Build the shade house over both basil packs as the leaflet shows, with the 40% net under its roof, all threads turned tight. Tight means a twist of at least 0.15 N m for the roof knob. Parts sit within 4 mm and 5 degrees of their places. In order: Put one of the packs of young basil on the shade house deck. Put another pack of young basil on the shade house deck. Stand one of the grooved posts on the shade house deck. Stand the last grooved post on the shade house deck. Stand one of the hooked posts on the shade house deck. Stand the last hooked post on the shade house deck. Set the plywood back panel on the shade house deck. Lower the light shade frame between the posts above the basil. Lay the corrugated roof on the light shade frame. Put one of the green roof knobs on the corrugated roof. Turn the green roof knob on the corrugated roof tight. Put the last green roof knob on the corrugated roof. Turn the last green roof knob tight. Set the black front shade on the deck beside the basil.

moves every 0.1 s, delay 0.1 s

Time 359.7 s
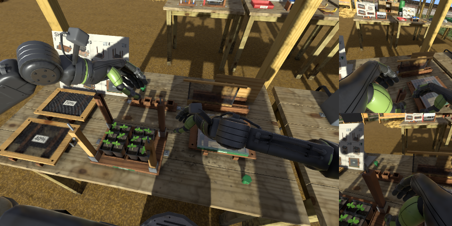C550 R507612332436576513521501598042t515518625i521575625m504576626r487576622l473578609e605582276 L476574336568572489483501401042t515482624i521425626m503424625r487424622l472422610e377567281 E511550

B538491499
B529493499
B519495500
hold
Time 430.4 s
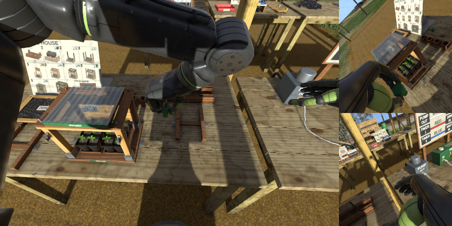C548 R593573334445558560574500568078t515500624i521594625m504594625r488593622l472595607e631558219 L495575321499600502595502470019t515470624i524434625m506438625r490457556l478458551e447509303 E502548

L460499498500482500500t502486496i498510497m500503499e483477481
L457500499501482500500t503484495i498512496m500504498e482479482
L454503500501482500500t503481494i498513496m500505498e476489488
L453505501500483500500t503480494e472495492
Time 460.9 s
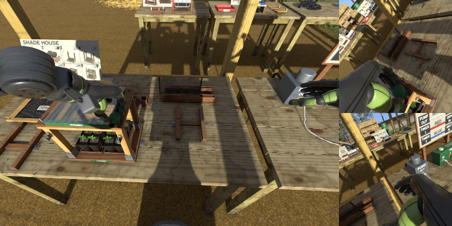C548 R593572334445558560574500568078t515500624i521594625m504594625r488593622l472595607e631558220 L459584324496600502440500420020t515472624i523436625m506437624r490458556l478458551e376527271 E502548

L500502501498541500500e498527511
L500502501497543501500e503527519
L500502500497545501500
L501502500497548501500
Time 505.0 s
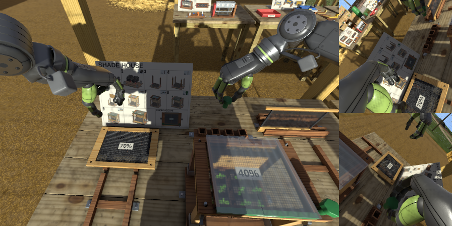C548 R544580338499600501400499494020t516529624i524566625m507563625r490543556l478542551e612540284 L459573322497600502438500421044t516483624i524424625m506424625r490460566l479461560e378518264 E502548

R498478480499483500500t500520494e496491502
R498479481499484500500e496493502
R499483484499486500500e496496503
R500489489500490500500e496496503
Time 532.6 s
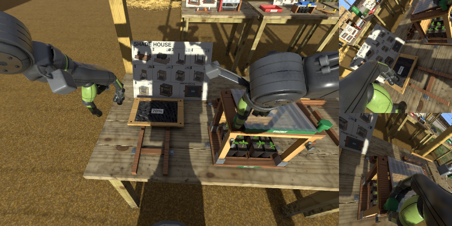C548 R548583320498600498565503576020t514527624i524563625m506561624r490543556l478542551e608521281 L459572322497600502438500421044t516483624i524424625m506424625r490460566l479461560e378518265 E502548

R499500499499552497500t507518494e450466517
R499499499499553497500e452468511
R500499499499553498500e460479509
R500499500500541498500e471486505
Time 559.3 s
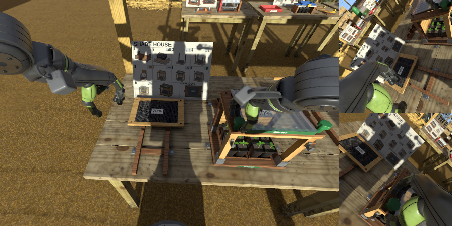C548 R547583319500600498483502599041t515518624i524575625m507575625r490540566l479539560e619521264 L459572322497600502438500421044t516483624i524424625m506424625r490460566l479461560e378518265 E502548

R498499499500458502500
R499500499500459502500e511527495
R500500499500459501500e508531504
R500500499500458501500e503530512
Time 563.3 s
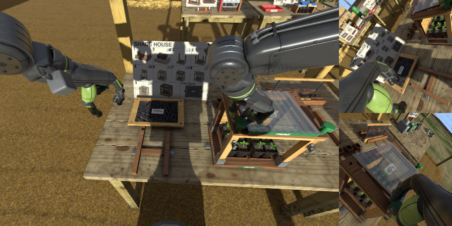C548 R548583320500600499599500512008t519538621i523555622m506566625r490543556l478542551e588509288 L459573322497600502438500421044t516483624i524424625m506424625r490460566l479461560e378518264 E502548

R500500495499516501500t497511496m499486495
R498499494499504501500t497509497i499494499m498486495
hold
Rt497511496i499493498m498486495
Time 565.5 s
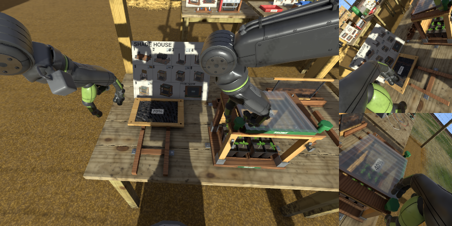C548 R548584319499600498599500490044t515517624i524576625m507576625r490540566l479539560e584508290 L459573322497600502438500421044t516483624i524424625m506424625r490460566l479461560e378518264 E502548

hold
Rt500503500i499499500m500498500
Rt501507499i499496499m500496499r500500498l500500498
Rt500502500i500499500m500499500r499500500l501500500
Rt500499500m500501500r500500501
Rr500500501l500500501
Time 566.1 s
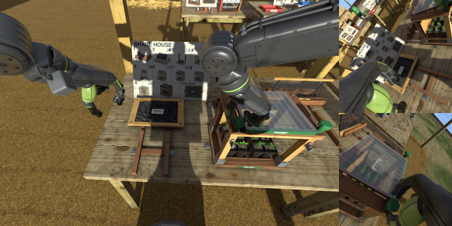C548 R548584319499600498599501490039t515520624i524574625m507574625r490540566l479539559e584508290 L459573322497600502438500421044t516483624i524424625m506424625r490460566l479461560e378518264 E502548

Ri500501500
R500499498500492500500
R500499498500477501500
R501499498500467501500
R501499498500463501500e518498487
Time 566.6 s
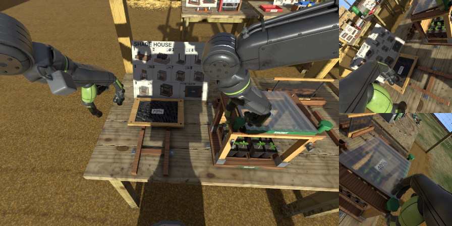C548 R548584319499600498600501506041t515519624i524575625m507575625r490540566l478539560e586508289 L459573322497600502438500421044t516483624i524424625m506424625r490460566l479461560e378518264 E502548

R501500498500463501500
R501500498500463501500
R501499498500472501500
R501499498501486500500
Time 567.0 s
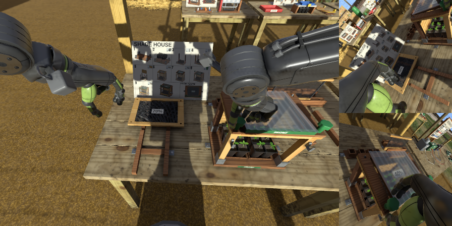C548 R548584319499600498582502558041t515519624i524575625m507575625r490540566l478539560e595508283 L459572322497600502438500421044t516483624i524424625m506424625r490460566l479461560e378518264 E502548

hold
hold
hold
hold
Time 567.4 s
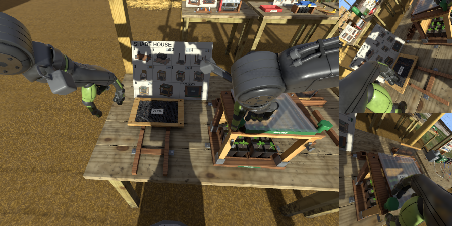C548 R548584319500600499574501567041t515519624i524575625m507575625r490540566l478539560e598509282 L459573322497600502438500421044t516483624i524424625m506424625r490460566l479461560e378518264 E502548

Rt500505500i500495500m500494500
Rt500511500i500489500m500488500
Rt500511500i500488500m500488500
Rt500510500i500489500
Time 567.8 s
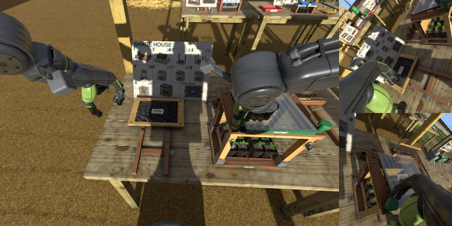C548 R548584319500600499574501567031t515524624i524570625m507569625r490540566l478539560e598509282 L459573322497600502438500421044t516483624i524424625m506424625r490460566l479461560e378518264 E502548

Rt500499500i500499500m500499500
Rt501508497i499497498m499496498r500500499l501500499
Rt502518494i498492497m499492496r500500497l501500497
Rt503524492i498488496m499489495
Rr500500497l501500497
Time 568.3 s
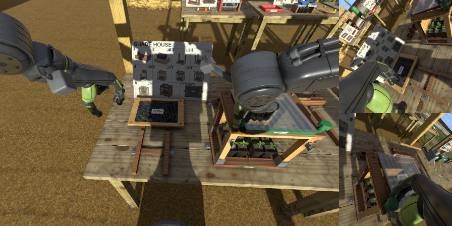C548 R548584319500600498574501567021t515528624i524565625m506564625r490540565l479539558e598509282 L459573322497600502438500421044t516483624i524424625m506424625r490460566l479461560e378518264 E502548

Rt502523492i498487496m500488495r500500497l501500497
hold
Rr500500497l500500498
Rl500500498
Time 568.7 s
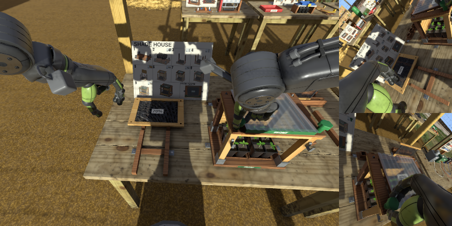C548 R548584319500600499574501567020t515529624i524565625m506564625r490540561l479539555e598509282 L459573322497600502438500421044t516483624i524424625m506424625r490460566l479461560e378518264 E502548

Rr500501497l500501498
R500499499500502500500
R501499499500510500500
R501499499500519500500r500501499l500501499e485495508
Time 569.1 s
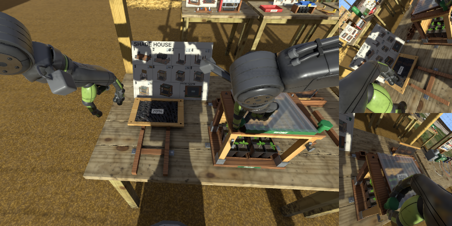C548 R548584319500600498576501565020t515529624i524565625m506564625r490541558l479540552e597509282 L459573322497600502438500421044t516483624i524424625m506424625r490460566l479461560e378518264 E502548

R501499499500524500500
R501499499500525500500
R502499499500524499500t508523492r499501499l500501499
R502498498500524499500
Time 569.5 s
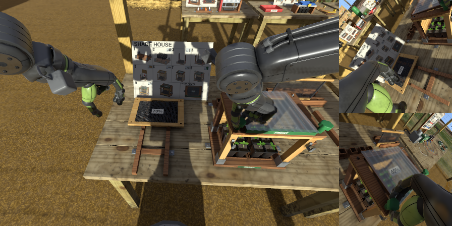C548 R548584319499600498594501535019t509529623i524563625m506564625r490541557l478541552e591508285 L459573322497600502438500421044t516483624i524424625m506424625r490460566l479461560e378518264 E502548

R502498498500525500500t512524492i498490497r500501499
R502499498500523500500e489499506
R501499499500514500500
R501499501500505500500t512524492i497487496m500494498
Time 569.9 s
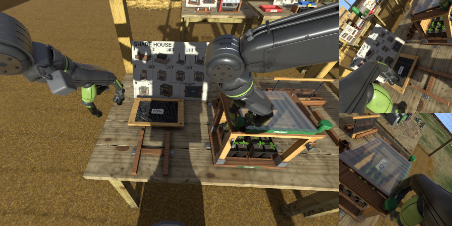C548 R548584318499600498600501502016t510530623i525564625m506559623r490542556l478542551e586508289 L459573322497600502438500421044t516483624i524424625m506424625r490460566l479461560e378518264 E502548

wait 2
Rt507512497i499493498m500497499
Rt499500500i501500500m500500499
Rt500498500i500502500m500502500
Rt501496500i500504500m500504500
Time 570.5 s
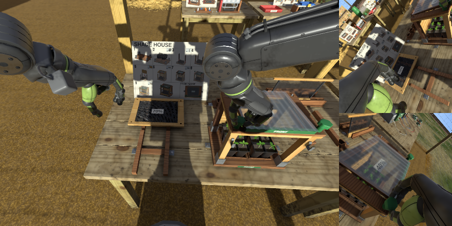C548 R548584319500600498600500500018t510529624i525564625m506560623r490542556l478542551e585507290 L459573322497600502438500421044t516483624i524424625m506424625r490460566l479461560e378518265 E502548

Rt503490500i500511500m500512501r500499502l500499501
Rt505489500i499509500m500515501r500497503l501497503
Rt504493500r500499506l500499504
Rt503498501m500504501r500499504l500499503
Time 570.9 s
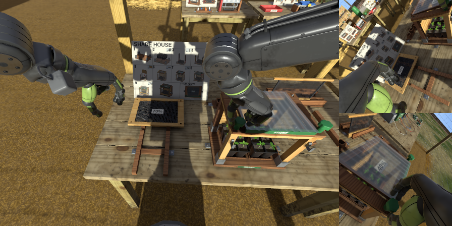C548 R548584319499600498600501500038t512519624i525574625m506571624r490541558l478540552e585507289 L459573322497600502438500421044t516483624i524424625m506424625r490460566l479461560e378518264 E502548

Rt501501501r500500503l500501504
Rr500500502l501499504
Rr500500502l501499504
Rr500500502
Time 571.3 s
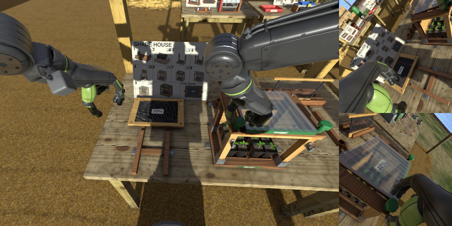C548 R548584319499600498600501500042t514518625i524575625m506576625r490540563l478540557e585507289 L459573322497600502438500421044t516483624i524424625m506424625r490460566l479461560e378518264 E502548

Rt501500500r500500502
Rr500500502
R500499499500491500500
R500499499500475501500
R500499499500464501500
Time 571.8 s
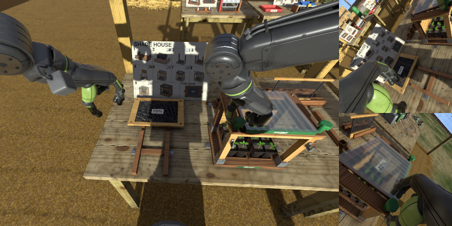C548 R548584319499600498600501506042t515518625i524575625m506576625r491540566l479539560e586507289 L459573322497600502438500421044t516483624i524424625m506424625r490460566l479461560e378518264 E502548

R501499499500461501500
R500499499500460501500e526504483
R500499499500460501500
R500500499500469501500
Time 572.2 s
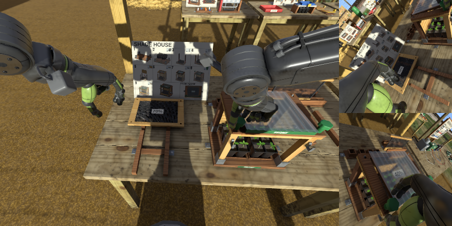C548 R548584319499600498581502559042t515518625i524575625m506576625r491540566l479539560e595508283 L459573322497600502438500421044t516483624i524424625m506424625r490460566l479461560e378518264 E502548

R500499499501485500500
hold
R500499499500500500500
hold
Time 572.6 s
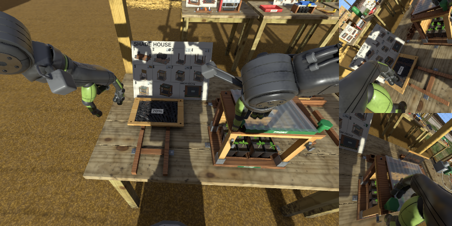C548 R548584319500600498561501579042t515518625i524575625m506575625r491540566l479539560e602511279 L459572322497600502438500421044t516483624i524424625m506424625r490460566l479461560e378518264 E502548

hold
Rt500512500i500488500m500488500
Rt500513500
Rt500512500i500487500m500487500
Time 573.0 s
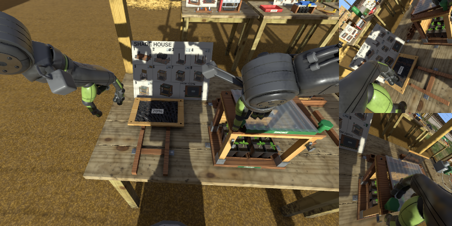C548 R548584319500600498561502579037t515521625i524572626m506573626r491540566l479539560e602511279 L459572322497600502438500421044t516483624i524424625m506424625r490460566l479461560e378518264 E502548

Rt500504499i500498499m500498499
Rt501516494i499493497m500494496r500500498l500501498
Rt503528489i498488495m499489494r500500497l500500497
R500499499t504532486i497485494m499485493l501500497
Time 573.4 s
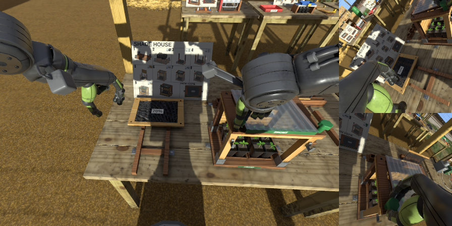C548 R548584319499600498561502579021t515528624i524564625m506565625r491540565l479539558e602511279 L459572322497600502438500421044t516483624i524424625m506424625r490460566l479461560e378518264 E502548

Rt504531487i497485495r500500497l501500497
Rt504531487i497484494m500484493r500500497
Rl500500498
Rr499500497l500500498
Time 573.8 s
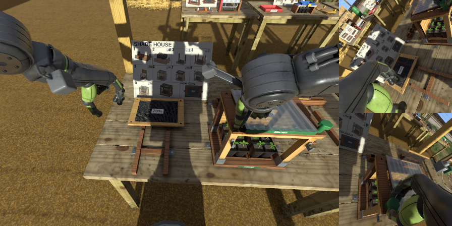C548 R548584319500600498561502579020t515530624i524564625m507565625r491540561l479539555e602511279 L459572322497600502438500421044t516483624i524424625m506424625r490460566l479461560e378518264 E502548

hold
Ri498484495r500501497l500501498
hold
R501499499500506500500
R501499499500516500500r499501499l500501499
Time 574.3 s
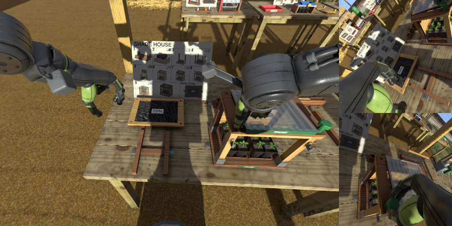C548 R548584319500600498561502579019t515529624i525563625m507565625r490540557l479540552e602511279 L459572322497600502438500421044t516483624i524424625m506424625r490460566l479461560e378518264 E502548

R501499500500523500500e480492512
R501499500500526499500
R502499499500527499500t509532487r500502499l500501499
R502499498500527500500
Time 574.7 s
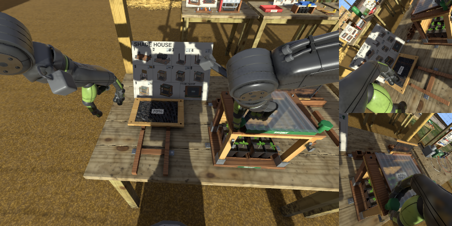C548 R548584320499600498582502557019t510529624i525562625m507565625r490541557l478541551e595508284 L459573322497600502438500421044t516483624i524424625m506424625r490460566l479461560e378518264 E502548

R503499498500526500500t514532487i496488495m498483493
R503499498500526499500
R502499498500520499500t516532487e487498506
R502500498500510500500
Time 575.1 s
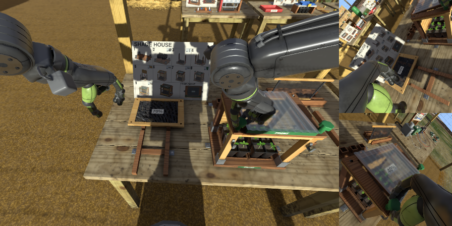C548 R548584319499600499598501522018t508530623i524561624m507566625r490543556l478542551e589508288 L459573322497600502438500421044t516483624i524424625m506424625r490460566l479461560e378518264 E502548

Rt517533486m498482492
R502499498499501500500
Rt518533486
R502500499500501500500
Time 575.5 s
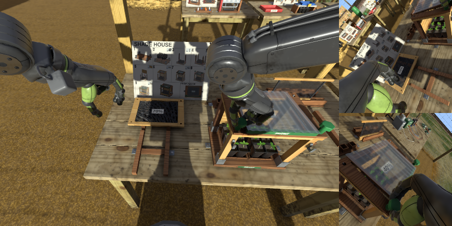C548 R548584319499600498599501513018t508530623i523561624m506566625r490543556l478542551e587507288 L459573322497600502438500421044t516483624i524424625m506424625r490460566l479461560e378518264 E502548

Rt519533485
hold
hold
Rt494524490i499488496
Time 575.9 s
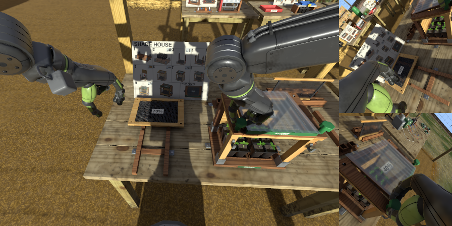C548 R548584319500600498599501512008t525538621i522559624m506564625r490543556l478542551e587507288 L459573322497600502438500421044t516483624i524424625m506424625r490460566l479461560e378518264 E502548

Rt491509497m500488495
Rt494508497i499489496m500490496
Rt494501500i499493498m500496498r500500501l500499501
Rt491483506i501506501m500507501r500500504l501497503
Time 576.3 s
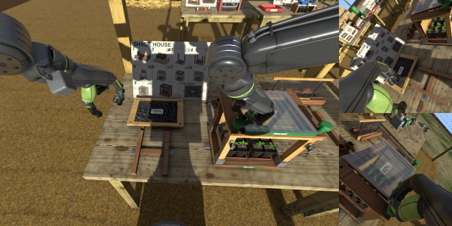C548 R549584319500600498599500512000t526552617i523558624m506557623r490543556l478542551e586508288 L458573322497600502438500421044t516483624i524424625m506424625r490460566l479461560e377518264 E502548

Rt489468507i501515501m500515502r500499506l501498507
Rt489466507i501517501m500516502r500498508l501499507
Rt488463506m500513502l500500505
Rt488474501r500498503l500500502
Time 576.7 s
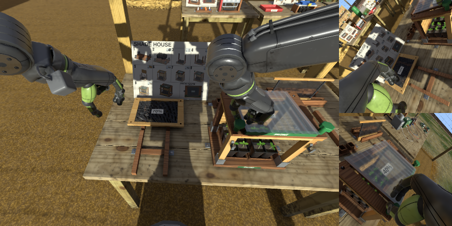C548 R548584320499600499599501512024t522531622i523571625m506570625r490542562l479539557e587507288 L459573322497600502438500421044t516483624i524424625m506424625r490460566l479461560e378518264 E502548

Rt497493500r500499501l500500501
Rt501504500r500500501
Rt503508500
hold
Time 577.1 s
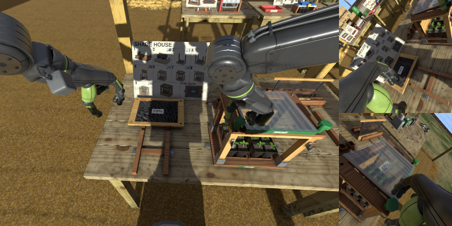C548 R548584319499600498599501512050t513511624i523576625m506577626r490540566l478539559e587508289 L459572322497600502438500421044t516483624i524424625m506424625r490460566l479461560e378518264 E502548

R501498499t501503500
R501496498
R501490498
R501485499
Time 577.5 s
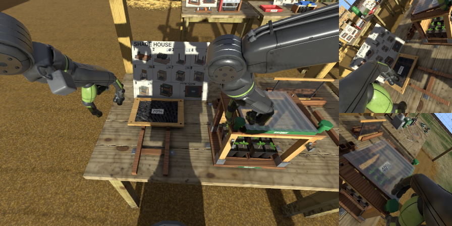C548 R548583319499600498599501512044t515517624i523576625m506577626r490540566l478539560e587507288 L459573322497600502438500421044t516483624i524424625m506424625r490460566l479461560e378518264 E502548

R501480499e498488490
R501477499500499500500e495481486
R500481499500490500500e501485486
R500488499500478501500e511495487
